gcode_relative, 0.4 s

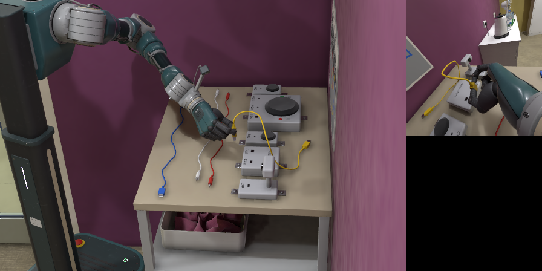R 162 -579 904, 31 -75 -58, -91 -42 6, 3, tips 17 33 106, 25 58 108, 7 45 63, -11 43 55, -22 42 50. Base. Camera -1329 -1370 1981, 72 44 -54, 48 -87 -6

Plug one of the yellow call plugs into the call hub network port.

G91 G1 X6.5 Y-0.6 Z-24.6 A-0.9 B-2.5 C-2.1 S0.0
M100 (thumb) 0.7 -4.7 2.6
M100 (index) 0.3 3.0 2.1
M100 (middle) 0.0 1.0 -1.1
